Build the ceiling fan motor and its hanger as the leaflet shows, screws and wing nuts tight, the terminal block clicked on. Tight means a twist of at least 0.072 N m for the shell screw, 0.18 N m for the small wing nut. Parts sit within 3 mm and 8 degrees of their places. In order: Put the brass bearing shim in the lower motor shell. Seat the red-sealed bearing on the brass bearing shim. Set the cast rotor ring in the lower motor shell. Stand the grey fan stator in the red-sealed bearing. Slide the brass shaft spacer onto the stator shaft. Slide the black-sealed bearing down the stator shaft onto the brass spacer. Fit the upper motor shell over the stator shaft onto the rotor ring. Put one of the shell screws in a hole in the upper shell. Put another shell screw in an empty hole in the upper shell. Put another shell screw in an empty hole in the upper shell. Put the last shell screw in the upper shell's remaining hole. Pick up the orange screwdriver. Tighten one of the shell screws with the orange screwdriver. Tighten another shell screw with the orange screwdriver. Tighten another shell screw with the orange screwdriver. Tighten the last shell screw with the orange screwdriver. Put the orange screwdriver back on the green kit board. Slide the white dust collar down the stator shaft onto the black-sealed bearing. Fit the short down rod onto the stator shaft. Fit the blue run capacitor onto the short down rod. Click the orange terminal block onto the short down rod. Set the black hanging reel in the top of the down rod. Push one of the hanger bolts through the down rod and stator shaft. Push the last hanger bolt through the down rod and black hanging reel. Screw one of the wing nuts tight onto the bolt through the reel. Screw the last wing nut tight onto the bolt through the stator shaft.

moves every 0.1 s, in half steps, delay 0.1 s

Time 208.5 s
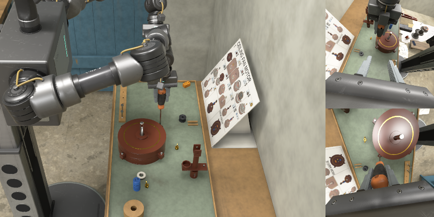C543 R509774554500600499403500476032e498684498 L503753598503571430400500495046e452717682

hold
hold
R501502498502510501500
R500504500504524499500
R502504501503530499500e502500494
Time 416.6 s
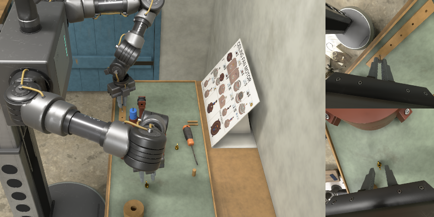C543 R498810484500600500598500522029e497707433 L468809582500600500584500554011e496707626

L500496500
L500490500
L500480500
L500468500
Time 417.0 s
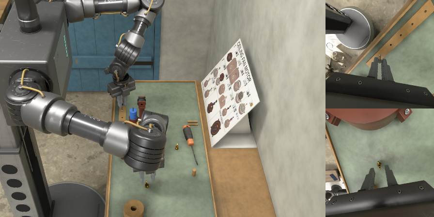C543 R498810484500600500598500522029e497707433 L468807582500600500584500554011e496705626

L508458507490502499500
L522452516477508499500
L535450522463512497500e422466664
L548446526451516495500e381482693
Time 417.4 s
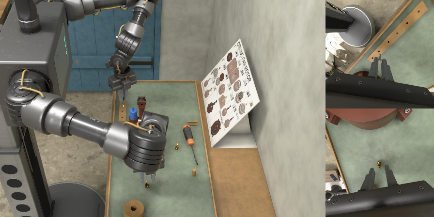C543 R498810484500600500598500522029e497707433 L471798584500599490586505551011e488697646

L557442525442518492500e351506687
R498500499e501494503 L565432513434518489500e347518656
L573418496430520484500
L571412475429518479500
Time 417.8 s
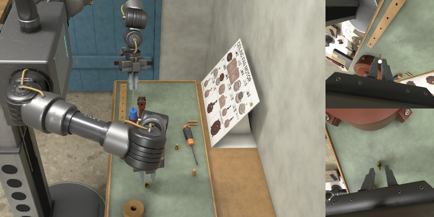C543 R498809484500600500597500522029e497706433 L483785588502586449592518534011e459699678

L561412455429516479500
L541418431430514477500
L521426414428514475500
L500442403428510475500e518572483
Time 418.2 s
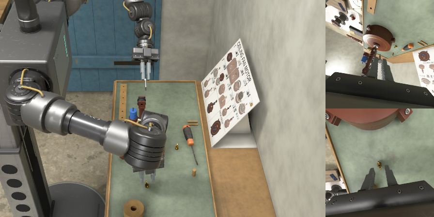C543 R498810484500600500598500522029e497706433 L494767577505550414598514514011e452708682

L484454398430506475500
L478470411444502480500
L480484426458500486500
L487492450477500493500
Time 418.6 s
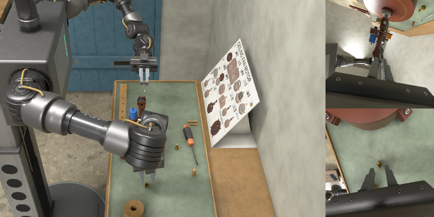C543 R498810484500600500598500522029e497706433 L491758558505507400600502506011e458725676

L494498473490500497500
L497500489
hold
hold
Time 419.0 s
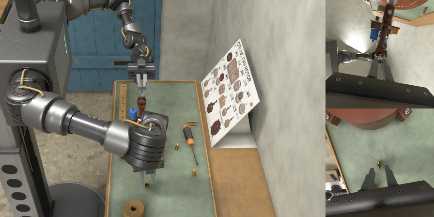C543 R498810484500600500598500522029e497706433 L490757553506500400600500506011e460728674

hold
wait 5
L499500496
L500498494
L499498491498502499500
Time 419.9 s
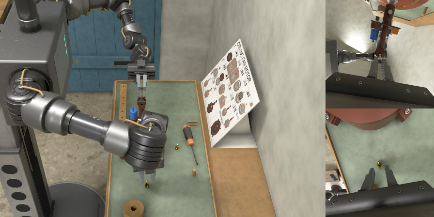C543 R498810484500600500598500522029e497706433 L490757552506500400600500506011e460728673

L499498491
L499498491
L499498489
L499500489
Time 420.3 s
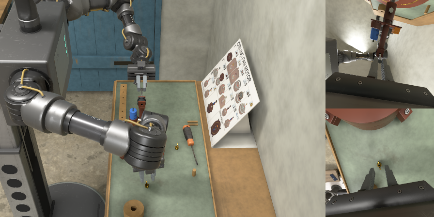C543 R498810484500600500598500522029e497706433 L490757550505499400600500505011e461729672

L501500490
L501500490
L500500487
L500500487
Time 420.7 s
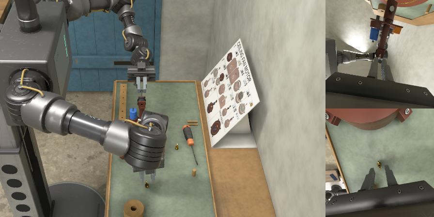C543 R498810484500600500598500522029e497706433 L490757548505499400600500505011e463730670

L500500487
L501500490
L501500490
L499500489
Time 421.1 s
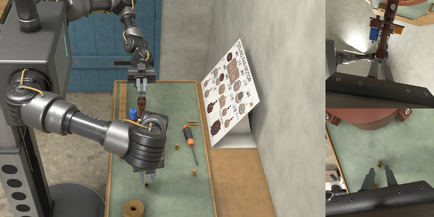C543 R498810484500600500598500522029e497706433 L490757545505499400600500505011e464731669

L499500489e511498491
L500500487
L502500488
L501498490
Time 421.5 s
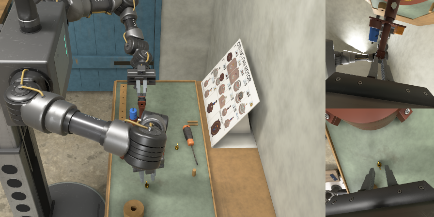C543 R498810484500600500598500522029e497706433 L490757543505499400600500505011e467731667

L499498489
L499500489
L500500487
L502500488
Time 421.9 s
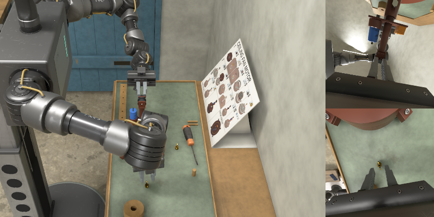C543 R498810484500600500598500522029e497706433 L491757540505499400600500505011e468731665

L501500490
L501500492
L500500494
L499500496
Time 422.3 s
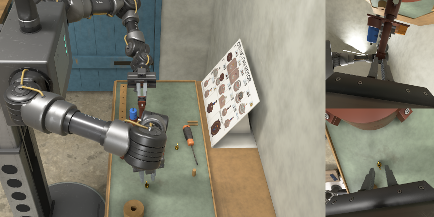C543 R498810484500600500598500522029e497706433 L491757538505499400600500505011e469732664

L499500497
hold
hold
R498506499
R498512499
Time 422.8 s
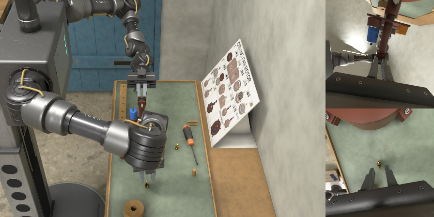C543 R498810484500600500598500522029e497707433 L491757538505499400600500505011e469732664

R498524499500502500500
R498532499
R498532499
R498528499
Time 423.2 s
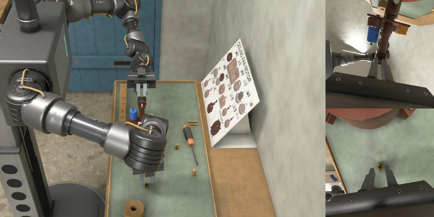C543 R498815484500600500598500521029e497711434 L491757538505499400600500505011e469732664

R497518501
R500510500
hold
hold
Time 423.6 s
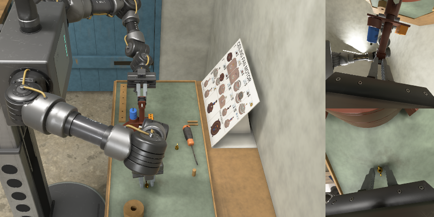C543 R497819484500600500598500521029e497714434 L491757538505499400600500505011e469732664

hold
R500500500500500500471
hold
hold
hold
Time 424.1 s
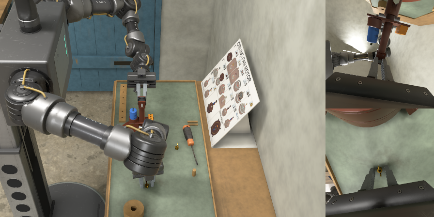C543 R498819484500600500598500521017e497714434 L491757538505499400600500505011e469732664

hold
hold
R498496499 L500500500499500508500
R498490499 L500500500499500523500
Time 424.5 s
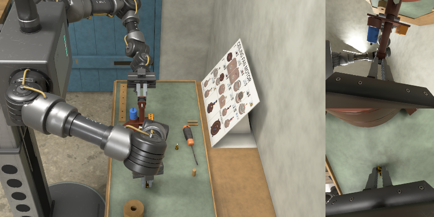C543 R497818484500600500598500521013e497713434 L491757538505499400600502505011e469732664

R499474502506502500500 L500500500497500547500
R499454508518502502500 L500500500495500574500e497504501
R497430516539504504500 L500498500495500593500
R494408525563506506500 L501498498494500603500
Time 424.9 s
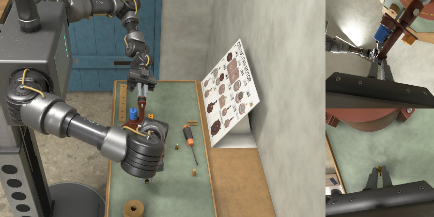C543 R497809486499599514598498520013e492709424 L491757538505499400587550504011e469733664

R491390535580508507500 L501500496495498608500e496508501
R488378542587508509500 L499500497495500608500
R487372553593508511500e389516395 L500500500495500608500
R489370560595508512500 L501502503492500609500
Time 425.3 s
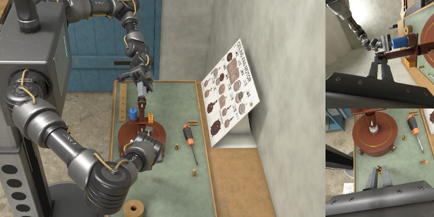C543 R495785495496574568599495511013e470709397 L491757538506500400526597501011e467735664

R489376568595506512500 L501500503492500609500e496506501
R488390576592504513500 L500502500495500608500
R490412577582502512500 L500500500495500608500
R492442569562502510500 L500500500495500608500e497504501
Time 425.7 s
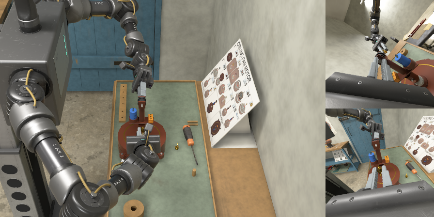C543 R492762510494519598600498506013e462721393 L491757538506500400448586497011e466737665

R494466557540502507500 L501502503495500608500
R496486539520502504500 L499500502493500607500e498502499
R498496520 L498500499492500609500
L498500499494500609500
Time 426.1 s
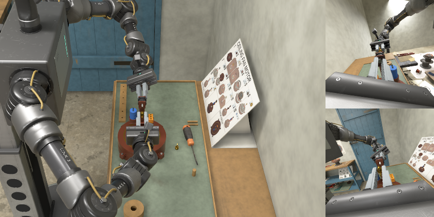C543 R492757519495500600600500505013e465729397 L491757538506500400403523495011e466738665

L498500499494500609500
L500500500495500608500e497504501
L500500500493500607500
L500500500494500603500e498504499
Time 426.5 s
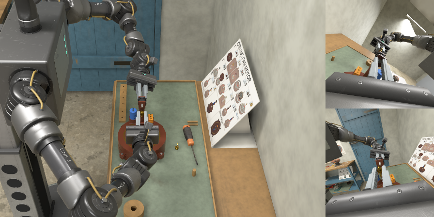C543 R492757519495500600600500505013e465729397 L491758538505501400416446495011e464739665

L498500499496500585500
L498498499497500560500
L498500499497500535500
hold
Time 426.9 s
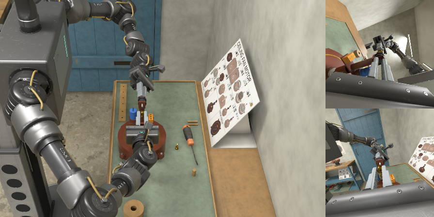C543 R492757519495500600600500505013e465729398 L491758538505501400449414497011e464740665

L499500502499500504500
hold
L500500500
hold
hold
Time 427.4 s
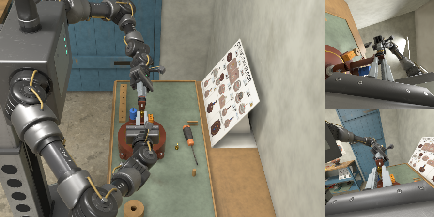C543 R492757519495500600600500505013e465729398 L491758538505500400451413497011e464740665

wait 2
R499500502
R501500504
R499500508
R501500511
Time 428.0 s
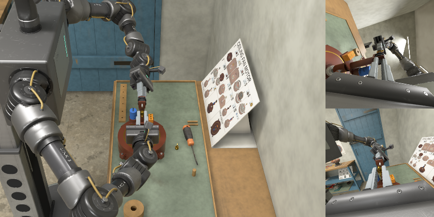C543 R492757520495500600600500505013e466730398 L491758538505501400451413497011e464740665

R501498511
R499498510
R499500510
R499500510
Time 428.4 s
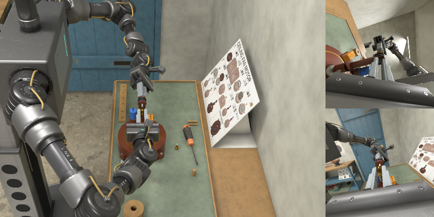C543 R492757522495500600600500505013e467730399 L491758538505501400451413497011e464740665

R501500511
R498500512500498500500
R498500512
R499500510
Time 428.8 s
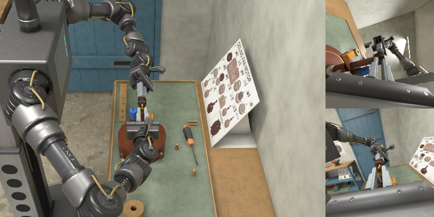C543 R492757524494500600600500506013e468731401 L491758538505501400451413497011e464740665

R499500510
R499500510
R499500510
R499500510
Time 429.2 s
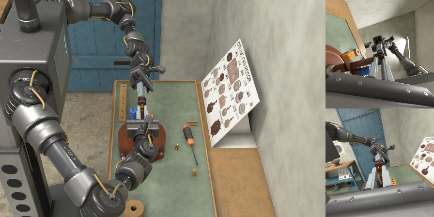C543 R491757526494500600600500506013e470732402 L491758538505501400451413497011e464740665

R499500510
R499500508
R500500506
hold
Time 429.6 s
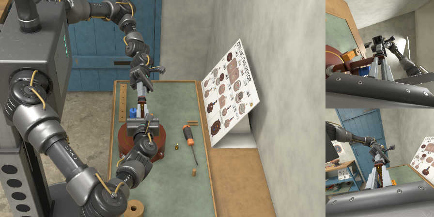C543 R491757528495500600600500505013e471732404 L491758538505501400451413497011e464740665

hold
hold
R499498502500500534500 L501500498503500472500
R499498502496500570500e502502501 L501500498504500442500e507492498
R499500502495500595500 L501500498504500422500
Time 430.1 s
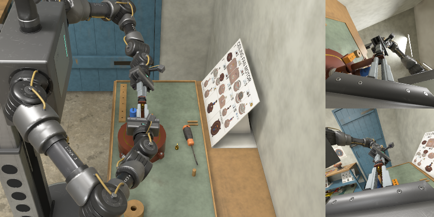C543 R492757528495500600597525505013e470733404 L491758538505501400435424496011e464740665

R499500502495500608500 L501500498505500411500
R499500502493500611500e497506501 L501498498506500409500e507490498
R499498502493500613500 L501498498505500407500
R499500502493500613500 L501498498505500407500
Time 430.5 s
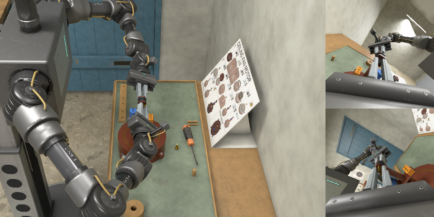C543 R492757528495500600550587503013e470734403 L491758538505501400402480495011e465738665

R499502502493500611500e497506501 L501500498507500408500
R499500502493498611500 L501498498507500408500
R499500502493498613500 L501498498505500407500e507492498
R499500502493500613500 L501498498505500407500
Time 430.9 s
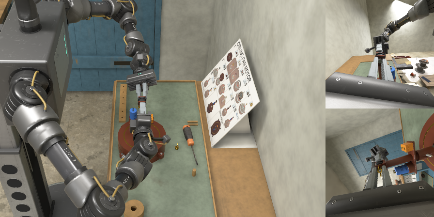C543 R492757528495500600471596499013e469736403 L491758538506500400411546495011e465737665

R497500501493500613500 L499498497505500405500
R497500501493500611500e498504499 L499498497507500408500
R499500502493500611500 L499498497506500409500e507492498
R499500502493498613500 L501498498505500407500
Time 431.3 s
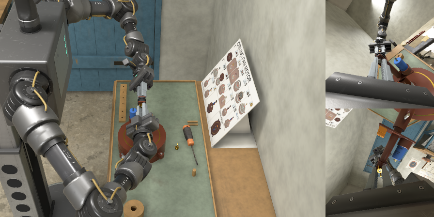C543 R491757528495499600410543496013e468737403 L491757538506500400460592498011e466736665

R499500502493498613500 L499498497505500407500
R499500502493500611500 L499500497507500408500e507492498
R499498502493500611500 L498498499507500408500
R499498502493500611500e500502500 L499500497505502407500
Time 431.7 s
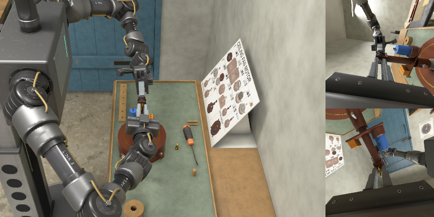C543 R491757528495500600408462495013e466739403 L491757538506499400527596501011e467735665

R499498502493500611500 L499500497505500407500
R501498503493500613500 L499500497507500408500e508490496
R499498502493500613500 L496500499507500408500
R499498502493500611500 L496500499507500408500
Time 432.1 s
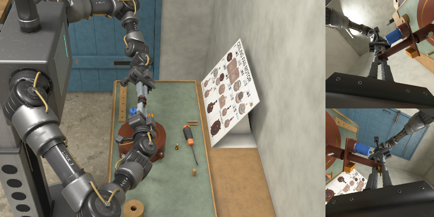C543 R491757529495501600465406499013e466740403 L491757538506499400582558504011e468734664

R499500502495500608500e497508501 L497502497505500413500e508494496
R502498501495500587500 L499500497504502430500
R502498501496502564500 L499502497504502449500
R501498503498502552500e491520503 L498502499503500457500
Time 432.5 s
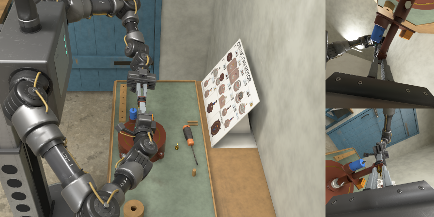C543 R491757528494501600529404503013e465741403 L491757538505499400599509505011e469733664

R499498502499500535500e486530506 L496500499502500469500
R501498503501500515500
R502498501 L499500497
R502498501502502501500 L499500497500502500500
